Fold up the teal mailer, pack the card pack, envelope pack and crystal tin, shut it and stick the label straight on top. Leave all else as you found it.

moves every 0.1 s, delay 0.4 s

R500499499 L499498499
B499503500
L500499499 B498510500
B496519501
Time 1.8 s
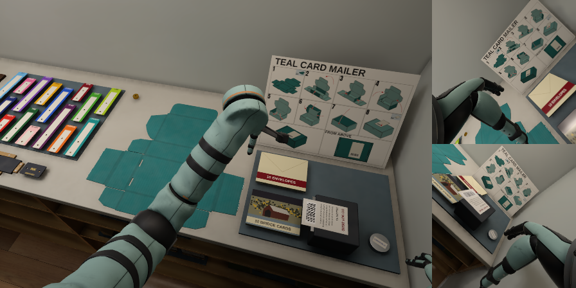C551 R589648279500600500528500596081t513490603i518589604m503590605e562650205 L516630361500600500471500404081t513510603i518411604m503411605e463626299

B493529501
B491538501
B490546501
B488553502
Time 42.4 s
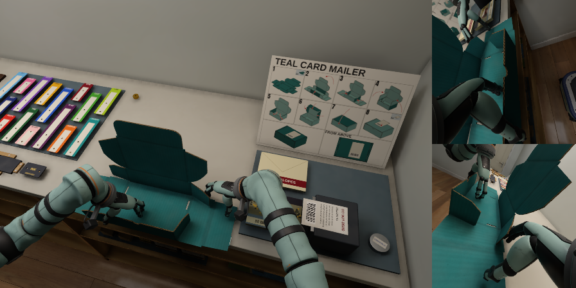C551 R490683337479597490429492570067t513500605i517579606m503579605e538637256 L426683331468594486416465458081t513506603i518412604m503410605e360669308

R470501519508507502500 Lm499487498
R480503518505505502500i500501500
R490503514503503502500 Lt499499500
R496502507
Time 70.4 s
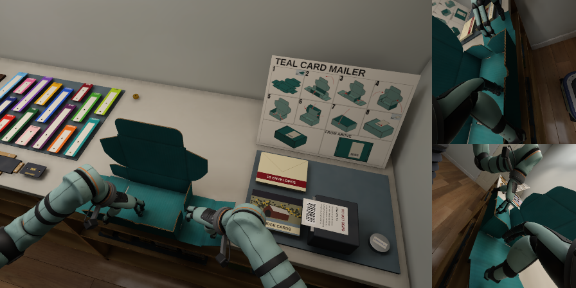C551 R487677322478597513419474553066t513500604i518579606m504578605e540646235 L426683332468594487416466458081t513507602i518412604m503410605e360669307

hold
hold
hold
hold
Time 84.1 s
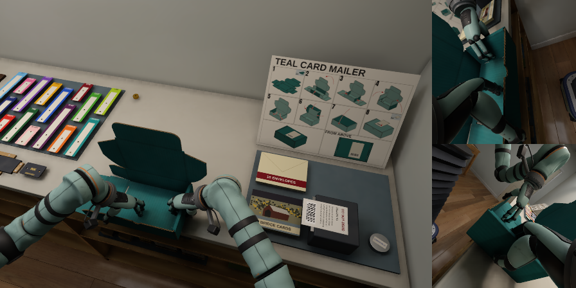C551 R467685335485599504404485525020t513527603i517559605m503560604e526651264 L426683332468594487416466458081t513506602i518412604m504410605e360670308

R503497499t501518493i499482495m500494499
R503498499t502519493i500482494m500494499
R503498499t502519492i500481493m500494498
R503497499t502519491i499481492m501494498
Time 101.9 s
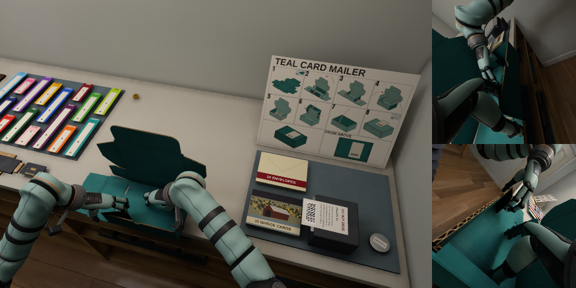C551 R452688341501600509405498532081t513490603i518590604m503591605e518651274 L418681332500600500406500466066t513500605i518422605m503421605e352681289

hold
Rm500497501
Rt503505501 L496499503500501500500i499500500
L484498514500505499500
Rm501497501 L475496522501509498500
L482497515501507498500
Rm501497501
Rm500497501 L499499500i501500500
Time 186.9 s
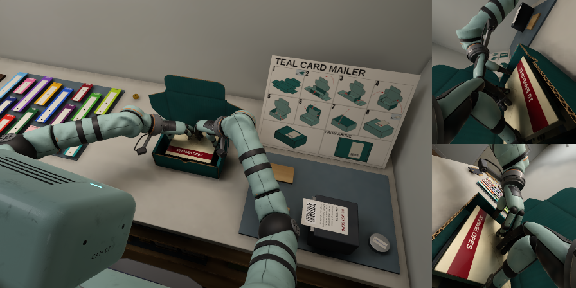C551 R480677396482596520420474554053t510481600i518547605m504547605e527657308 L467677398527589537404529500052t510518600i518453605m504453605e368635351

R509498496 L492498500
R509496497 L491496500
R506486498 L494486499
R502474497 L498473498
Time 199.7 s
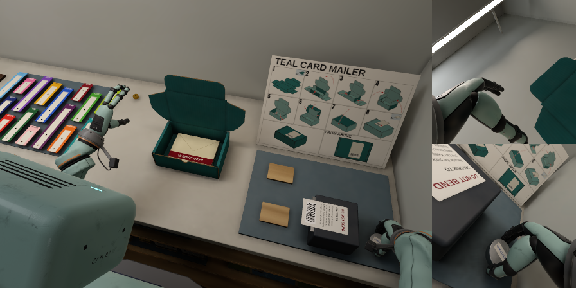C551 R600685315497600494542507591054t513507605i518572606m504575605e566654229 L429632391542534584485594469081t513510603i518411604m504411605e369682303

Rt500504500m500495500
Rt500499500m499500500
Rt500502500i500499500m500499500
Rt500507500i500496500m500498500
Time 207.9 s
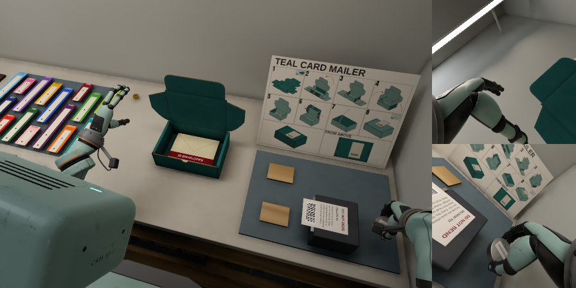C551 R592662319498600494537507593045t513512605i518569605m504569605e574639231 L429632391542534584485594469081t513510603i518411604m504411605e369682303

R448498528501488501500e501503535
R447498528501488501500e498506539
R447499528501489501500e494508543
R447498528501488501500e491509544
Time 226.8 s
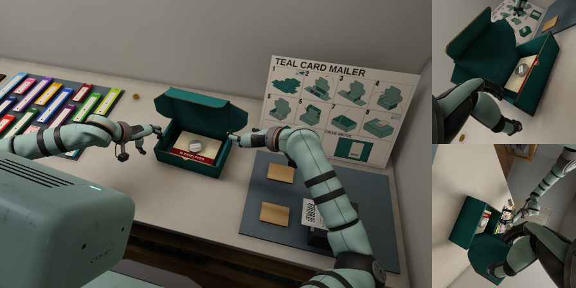C551 R512650382481550584402500478055t512506605i518573605m503573606e563647286 L440672388510599510431515429055t513494604i517428605m503427605e349632343

R500502525500502500500 Li501499500
R490501517500505501500
R481499508500509502500
R482497501500513504500 Lm500502500
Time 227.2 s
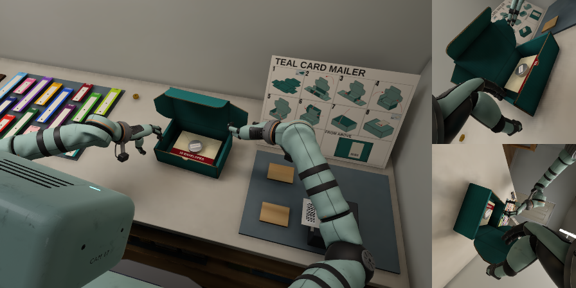C551 R513652391486550585401499485055t512506605i518573605m503573606e559647292 L440672388511599510431515429055t513494604i517428605m503427606e349632343

R486497497500516506500
R486498496501519508500
R483498496501521508500t501502500m500500499
R480497497501522509500e470533499
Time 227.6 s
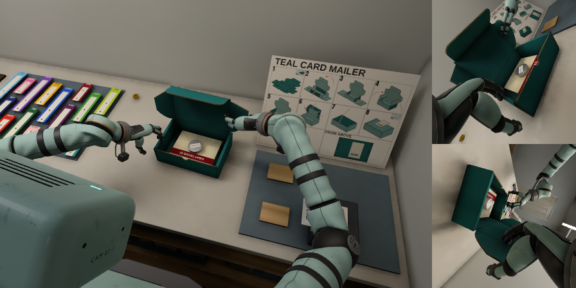C551 R508653400494550586400497495055t512506605i518573605m503573606e555647297 L440672388511599511431515430055t513494604i518427605m503427606e349632343

R478497498502524509500t502505501 Lm501501501
R477497499503524509500
R478497499503523508500t502506500 L500502499m502500501
R482499499503522507500t502506500e449521499
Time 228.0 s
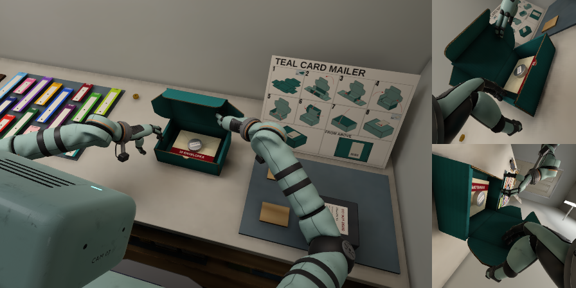C551 R503653399514550585404485524059t511502604i518573605m503573605e548656295 L440672388510599511431515429054t513494604i518427605m503428605e349632343

R487499497503517505500t502505500e470510500 Lm502499501
R502499490500498499500e517496497
R517501481497480493500t502503500e560481491
R524501470497477491500t502502500 L502497499
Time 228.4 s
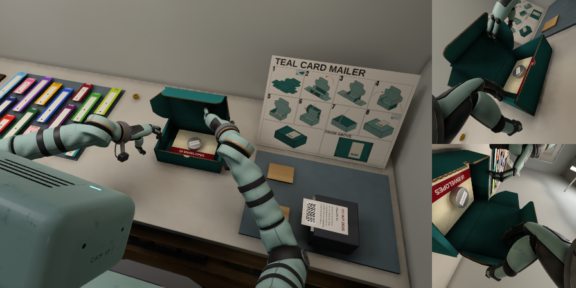C551 R494652398536550579421472554055t512505604i518573605m503573605e526670296 L440672388510599511431515429054t513494604i518427605m503428605e349632343

R525499462497480493500 L500491499m500499501
R528492461497484494500t499498500 L493479502
R531485466497490497500t499497500 L485468505
R527484482491501506500 L475463509m499500499
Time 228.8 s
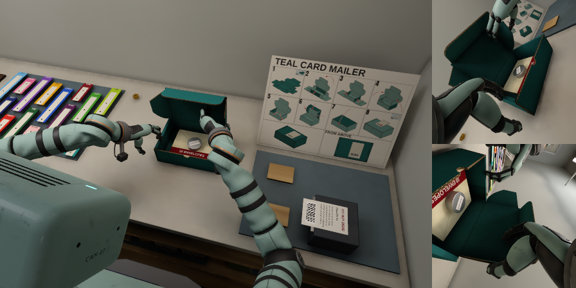C551 R495652394533549581417474550053t513508605i518573605m503573605e536667293 L439672388511599511431515429055t513494604i518427605m504428605e349632343

R521484499484513515500t499498500 L467463515
R516485513478522522500 L471466522498500499500
R512487521474528527500 L482470529497499499500
R511488524473531528500 L501475537495498498500
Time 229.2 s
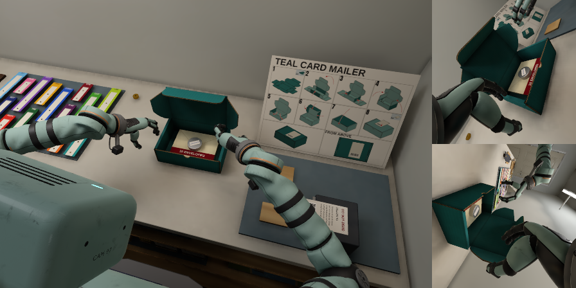C551 R507648377517552584407481531054t514507605i518573605m503573605e562653280 L435662390510599510430514430055t513494604i518427605m504427606e344622342

R512488524473531528500 L517479543493497497500
R513488523474531528500 L525480545493497496500
R513488521475530527500 L525482542494497496500
R511490517479525522500 L519486530496497497500
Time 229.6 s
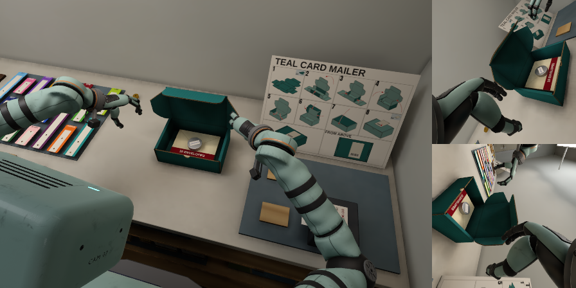C551 R514644383517583554435468569055t513506605i518573605m503573605e558647293 L426648402511599507431513428055t513494604i518427605m504427605e345615344

R507492511485519516500 L512491518498498498500
R503495504492510509500 L506495508
R501497500 L501498501500499500500
hold
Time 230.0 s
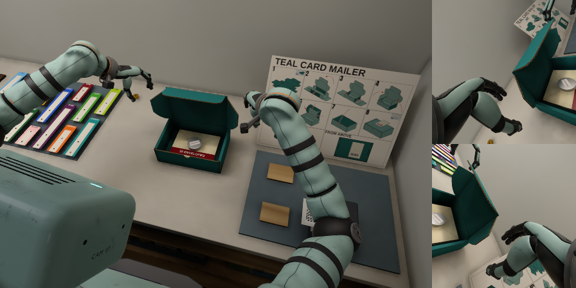C551 R519640392492599515486484598055t513506605i518573605m503573605e553636306 L436640421517598495435507425055t513494604i518427605m504427605e364614354

hold
hold
hold
L501499498
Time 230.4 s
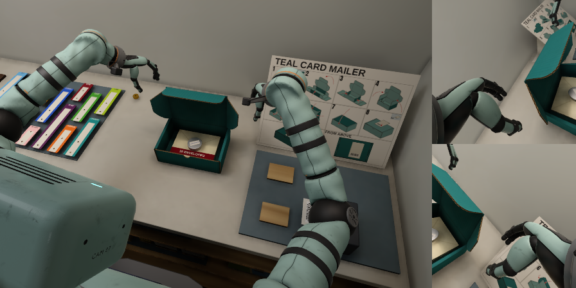C551 R520639394482598506500493600055t513506605i518573605m503573605e552633308 L438639424518598493436507424055t513494604i518427605m504427605e367613356

L501498498
L501498499
hold
hold
hold
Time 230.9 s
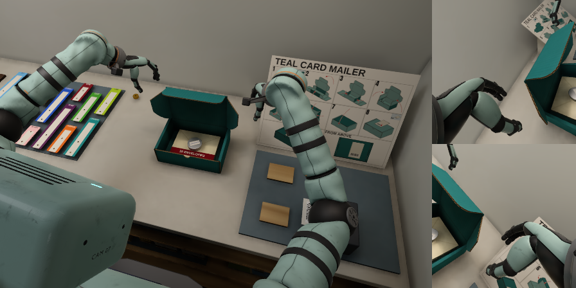C551 R520639394482598507499493600055t513506605i518573605m503573605e552633308 L439639424518598494436507424055t513494604i518427605m504427605e367613356

Re505492499
Re513481496
Re515475495
Re514473496
Re511476496
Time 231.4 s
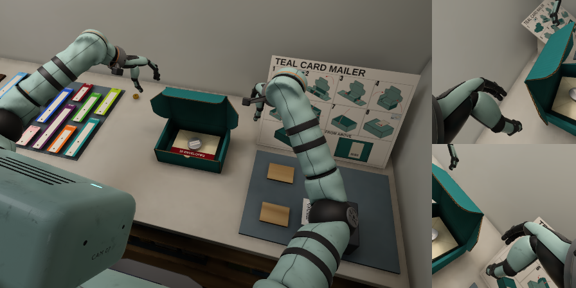C551 R520639394482598507499493600055t513506605i518573605m503573605e553632307 L439639424518598494436507424055t513494604i518427605m504427605e368613356

hold
hold
hold
R495501505500499500500i500498501 L506503497501497500500t500497500i500503500m500503500
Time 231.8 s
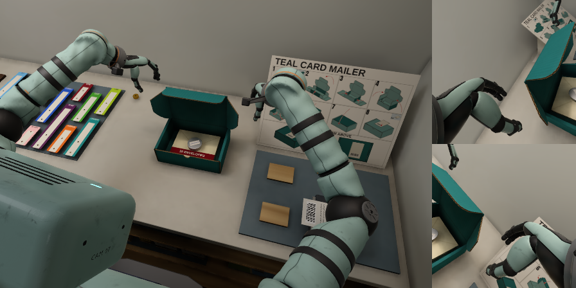C551 R520639394483598507500493600055t513506605i518573605m503573605e560621305 L439639424518598494436507424055t513494604i518427605m504427605e368613356

R489503512500497500500t500507500i500494500m500498500 L514507495501493500500t500492500i500505500
R482505521500495500500t500502500i500497500 L521508492500493500500t500498500i500502500m500502500
R475507526501493500500t500507500i500496500m500497500 L524507488500494500500t500494500i500504500m500502500
R472507519501495500500t500499500i500501500 L521504487500496500500t500502500i499500500m500501500
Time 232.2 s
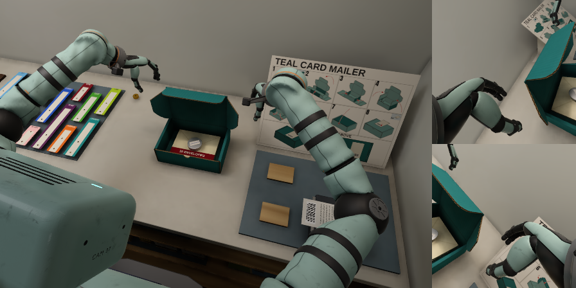C551 R520639395482598507499493600055t513506605i518573605m503573605e559620306 L439639424518598494437507423055t513494604i518427605m504427605e368614356

R472503508501497500500t500499500 L518501487t500502500
R476500500 L516499488i500499500
R480499496 L513499488t501502500
R483499495 L506506483e497500499
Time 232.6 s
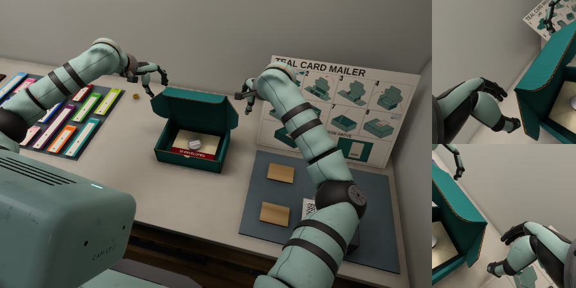C551 R511642405482598505491494599047t513511605i518568605m503571605e549621314 L448643420518598496444507417045t513489604i518431605m504430605e371614357

R486500495500500500500 L499513477
R488506487t504501500 L496517478501500499500t503499500
R491513479t505502500 L496519483
R494518479501500500500t506502500 L497520487502500499500t504498500
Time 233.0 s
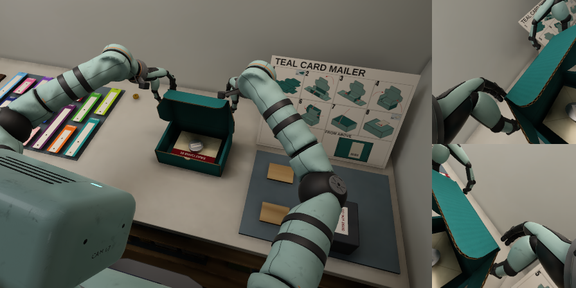C551 R502643406482598505489493599050t510508604i518570605m503570605e545621317 L454644415518598496445507417049t511493604i518431605m504431605e371614357

R496520482502500501500 L498519490503500498500t503497500
R497520486502500501500t506501500 L498518491504500497500t503497500
R498519489503500501500t506501500 L498517492506500496500
R499518490505501501500 L498513491508500495500t503498501
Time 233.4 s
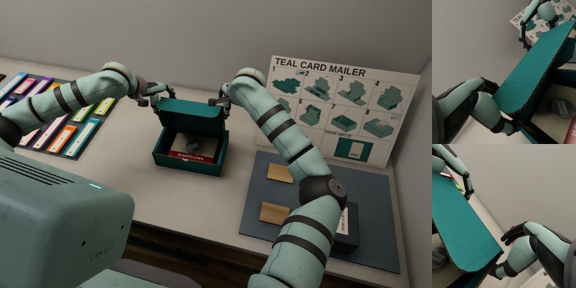C551 R497647400482598505489493599049t510508604i518570605m503570605e548626314 L453652407519598498445509417050t511493604i518431605m504431605e365618354

R499517491507501501500 L497512490509500495500
R499514491509500501500t503501501 L497510489509500495500
R499511490511500502500 L498507489508500495500t502498500
R498508489511500502500t502501501 L498504492506500496500t502499500
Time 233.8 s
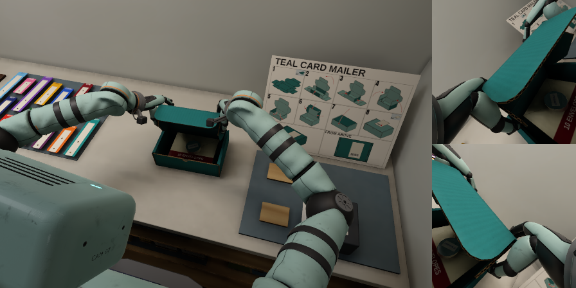C551 R496656394481598510489488599049t514508604i518570605m503570605e551633309 L452660404525597505445519418049t513492604i518431605m504431605e359625351

R498506488510500501500t501501500 L499502495
R499504491506500501500t501501500 Li500503500
R500502496502500501500 Lt501500500
Rt500501500i500498500 Li500504500
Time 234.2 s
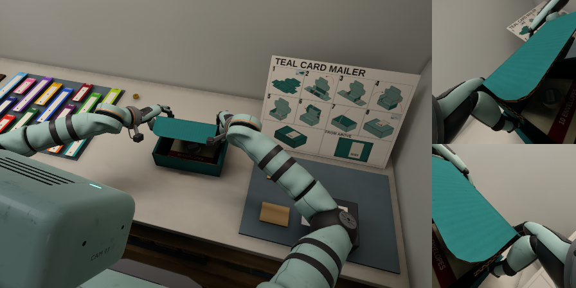C551 R495662391480595524489473596049t515509605i518570605m503570605e554642301 L450663400532593517447533421048t513490605i518428605m504430605e354632346

Rt499500500
Ri500497501
hold
Ri501496501 Li500504500
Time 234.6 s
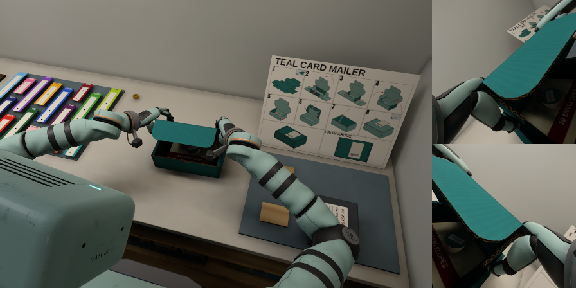C551 R495664389479593531490466593049t514510605i517572605m503570605e555645298 L450664399533593518448534422049t513491605i518429605m504431605e354633346

Rt501500500 Lt500499500
Rt501501500i500499500 Lt500499499
Rt500506499i500498499m500498500 L500496500
Rt501511499i499494499m500497500 L500493499i499503500
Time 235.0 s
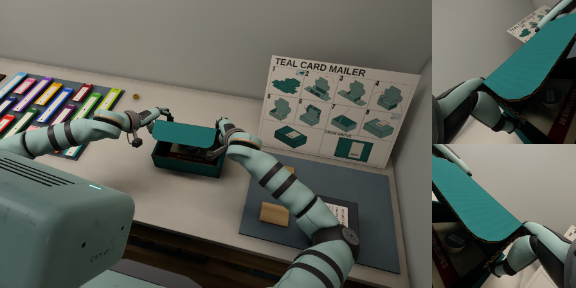C551 R495664389479593531490466593049t513509605i517571606m503570605e555645298 L450664399533593518448534422049t513492605i518429605m504431605e354633346

Rt501513499i500492500m500496500 L499488496t501498500
Rt501507500i500495500m500497500 L498483493500499500500t501497500
Ri500494500m500496500 L498482491500498500500i500499500
R500500498500500500500t501500500i500495500 L498485489i501498500
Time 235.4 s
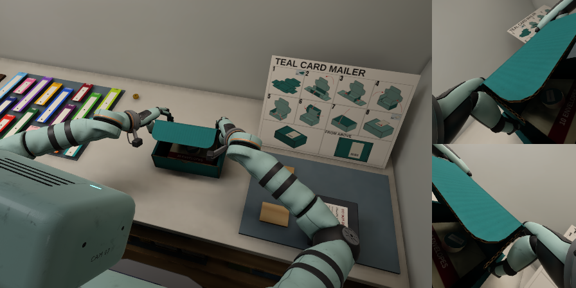C551 R495664389479593531490466593047t512511604i518572605m503569605e555645298 L450663400533593518448534422049t512492604i518431605m504431605e354632346

Rt501499500i500496500m500498500 L499496491500499500500t502498501
Rt501498500i500498500 L500508494t503498501
Rt501498500 L500512496i500499500
Ri500499500 L500512496
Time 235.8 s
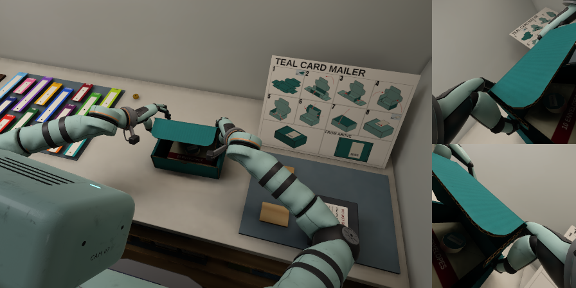C551 R495663389479592532490466593039t512518604i518570605m503567605e555645298 L449657397533592519449534421047t512491604i517432605m504431605e352629346

Rt502499500 L500512496
Rt502496500m500503500 L500511497t502500500
Rt502494500i500502500m500504500 L500508498i500503500
Lt502500500i500504500
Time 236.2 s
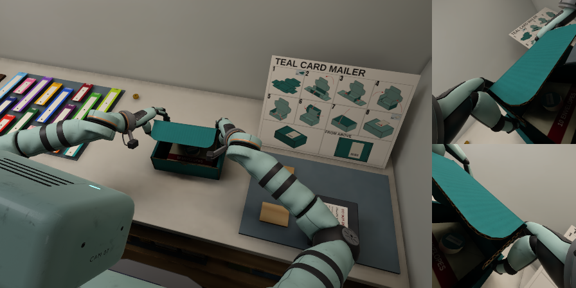C551 R495664389479592532490466593040t511515604i518569605m503566605e555645298 L449660395533593519450534421047t512490605i518430605m504431605e352631345

Rt503496500
Li500505500
Rt504498501 L500501499500501501500
L499500500500505502500t501499500i499505500
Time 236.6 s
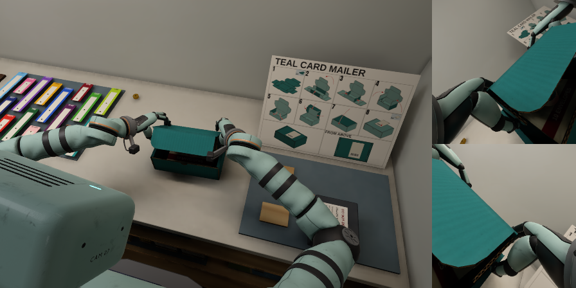C551 R495664389479593532490466593047t511510604i518569605m503569605e555645298 L449664394533592519450535421050t513491605i518427605m504430605e352634344

Rt504500501 L498501501499510504500i499506500
L497501503499517508500
R501498499t503502500 L495501506500523510500
R506494498t503503500 L494501507500525511500
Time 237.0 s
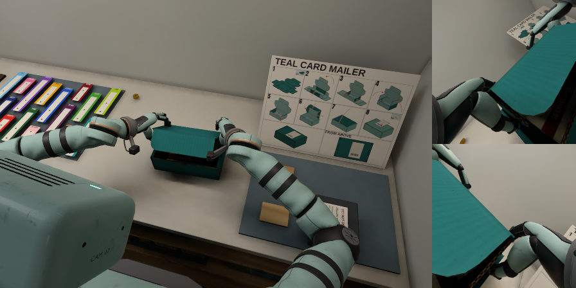C551 R495664389479593531490466593051t512507604i518570605m503570605e555645298 L449664394533593519448535422050t514492605i518428605m504430605e351633344

R512489496 L494500507500524511500t499500500i500506501
R517480490t500502500 L495500505500521509500
R515471483500502499500t498501500e518481492 L497499503501517507500i501507500
R502470475501510495500 L498499500500510504500
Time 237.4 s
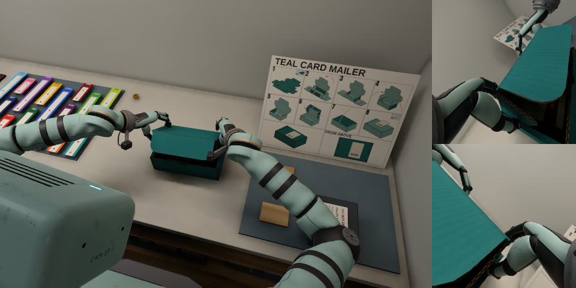C551 R495664389479593532490466593051t514506605i518570605m503570605e556645298 L447665396526596511425527440049t514491605i517429605m504431605e352621347

R487474470503519492500 L498500499i501506500
R477477470504523490500
R476481473504523490500 Li500502500
R484487483503515493500
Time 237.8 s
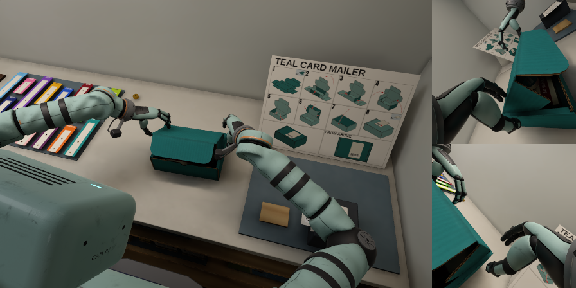C551 R501654383482593532492466594049t514509605i518570605m503570605e562639295 L445665399517598506408518465047t513491605i517432606m504431605e355618350

R493494493501506496500 Li500502499
Li500501499
hold
Li501500500
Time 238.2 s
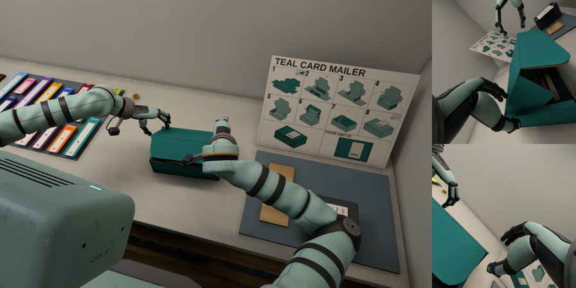C551 R493646372505592540517460590049t513509605i518570605m503570605e550642305 L445665398517598506408518466047t513491605i518433606m504431605e355618350

R500498498 Li501499500
hold
R498499499 Li500499501
R490500500499498500500 Li500499501
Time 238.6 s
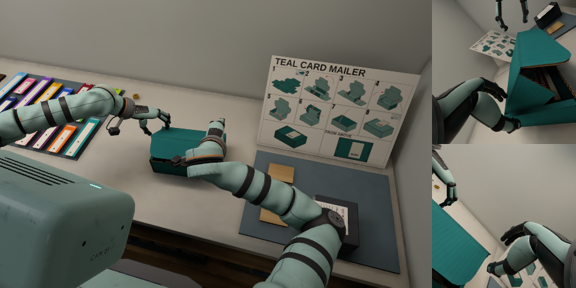C551 R493645371508591540519460590049t513509605i518570605m503570605e549642306 L445665399516598506408517466047t513491605i517433605m504431605e355618350

R479500502498496501500
R463501504496493501500e477496518 Li500499500
R450503506494490500500e468493523
R445503507493489500500e463493522
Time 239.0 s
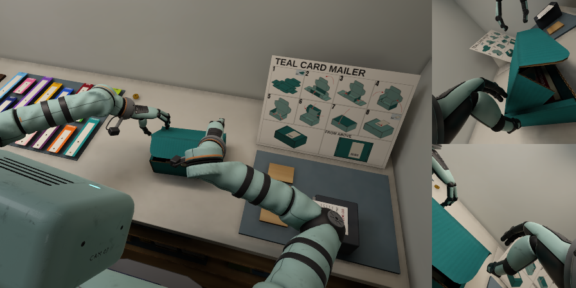C551 R492645371508592539518460590049t513509605i518570605m503570605e548642307 L445665399517598506408517466047t513491605i518431605m504431605e355618350

R446504506492490501500e462492519
R456509506489492501500 L501498498
R469515506485495501500 L501496500
R482515504487498501500 L502493506500499501500
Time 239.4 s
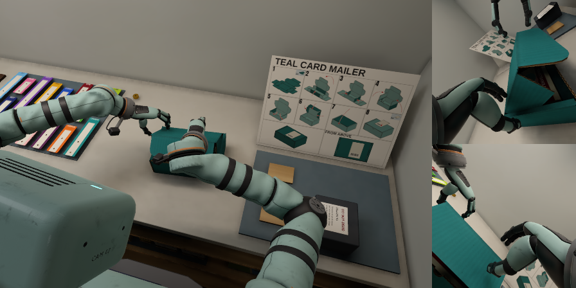C551 R474647374504594533507467594049t513509605i518570605m503570605e534640316 L445665399516598506408517466048t513491605i518430606m504431605e355618350

R491512503493499501500 L503494512500498502500
R497509501499500500500i500499500 L507506519500497502500
R500506499504500500500 L510521524499497502500
R501504499506500501500t500501499i500498500 L508529516
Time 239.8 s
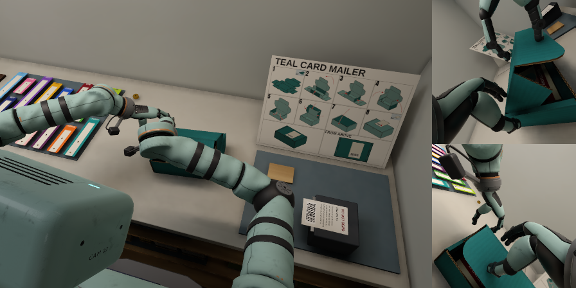C551 R456653378500599515499485599049t513509605i518571605m503570605e522637322 L445664399516599506408517466048t513491605i518430606m504431605e356618350

R501504499506500501500t500502499 L505529505501499501500
R501504499507500500500 L502518499
R501504499509500500500 L500507495
R502505501510500501500t501503500
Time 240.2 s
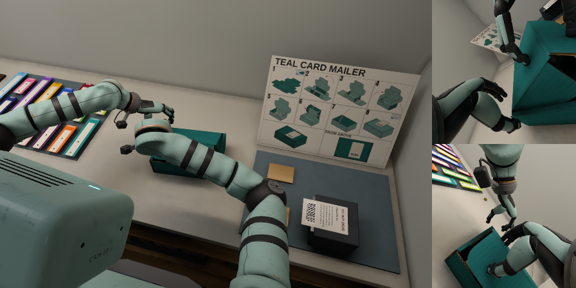C551 R454656378500599514498486599050t513507605i518571605m503570605e521639321 L448668407514599505408514462048t513491605i518430606m504431605e363620353

R502506502509500501500
R502506503506500500500
R502504503503500500500
R502502503t501502501
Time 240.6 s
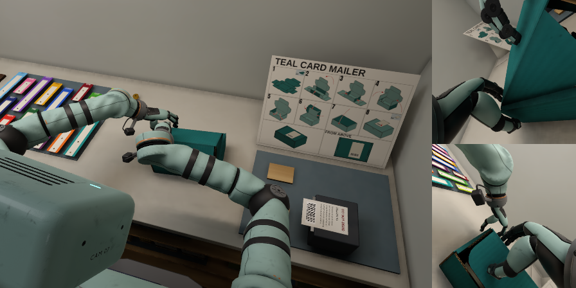C551 R455658379500596526498474596050t512508604i518570605m503570605e523642319 L448677408513599505409514462048t513491605i518430606m504431605e365625353

R502502503
hold
R501500500t500503500
hold
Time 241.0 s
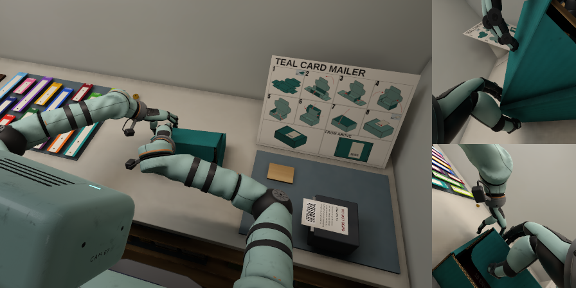C551 R455660381499594533498467594049t513508604i518569605m503570605e524643318 L449677408513599506409514462048t513491605i518430606m504431605e365625353

hold
R501501499502500500500
R501503498503500500500t499503500
R501506497504500500500
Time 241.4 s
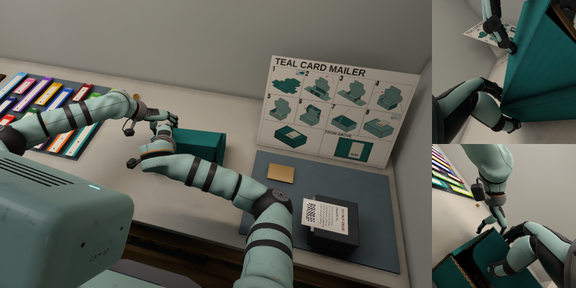C551 R455661381499594533498467594049t513508605i518569605m503570605e524643318 L449677408513599506409514462048t513491605i518430606m504431605e365625353

R500508496504500500500
R500508497
R501506497497501500500i500499500
R503503496491502500500e499497502 L501498501
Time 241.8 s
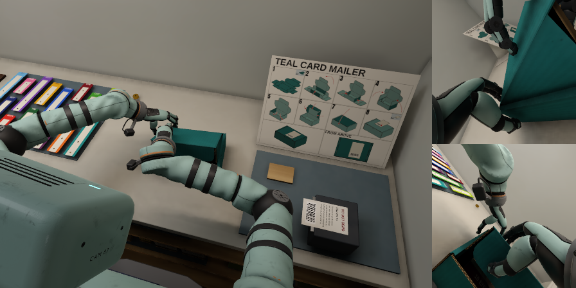C551 R455662381500594535498465594049t513509604i518570605m503570605e525644318 L449677408513599506409514462048t513491605i518430606m504431605e365625353

R507500495486503500500 L500495503
R512496492480504500500 L496482503
R514492489475505500500m500497500 L492468500499499501500
R512491490474503500500t500501500 L486464492498494504500
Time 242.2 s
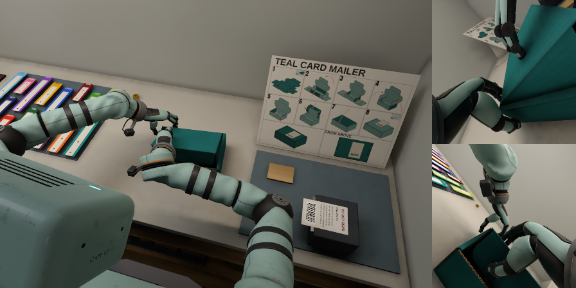C551 R455665379500594535499465594050t513508605i518571605m504571605e524646317 L449677408513599506409514462048t513491605i518430606m504431605e365625353

R509494491475501500500t500498500 L482466485496490507500
R506500492484500500500m500497500 L483475483495489508500e488470496
R505506492492500500500 L487484485496490507500e493477497
R505510493 L493492491e497489498
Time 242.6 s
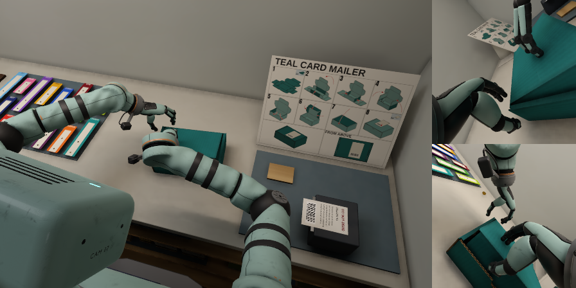C551 R459663375500600504505496600047t512511605i518570605m504571605e522643319 L446668409511599505409512460048t513491605i518430606m504431605e361618353

R504511495 L498496497499499502500
R502512497
R501511498m500501500 L501499499
R501506498
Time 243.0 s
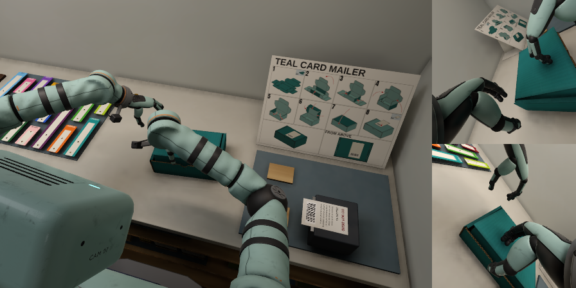C551 R462664372499599483505517598048t512509605i518570605m504569605e522642319 L438659403501600501416501446048t513491605i518430606m504431605e357608351

hold
Rm500501500
hold
hold
